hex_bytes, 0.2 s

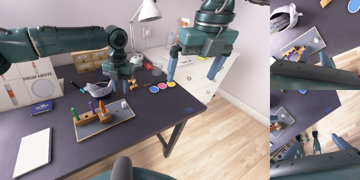R 159 183 272, 0 100 0, 100 0 9, 110. L -62 317 374, -1 100 -1, 96 0 -28, 34. Base. Camera 1193, 0 65 76, 100 0 0

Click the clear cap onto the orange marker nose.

80080080080080080000084D8349C5800800800AFE800800800
